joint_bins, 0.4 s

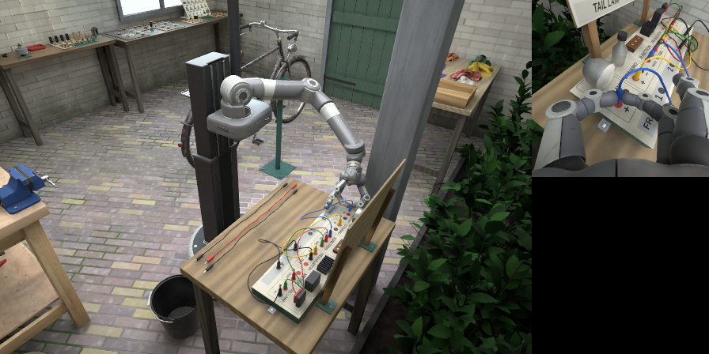R joints -64 97 -68 92 23 40 155, 680 -46 77, 32 -79 -53, -90 -43 10, 4, tips 0 -17 158, 30 95 176, 0 11 161, -30 95 176. Torso joints 890. Base. Camera 973 -1177 1039, -43 68 -59, 84 54 1

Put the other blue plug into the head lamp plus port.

128 131 129 126 129 128 130 0 128 128 128 128 128 128 128 127 127 128 128 128 128 128 128 128
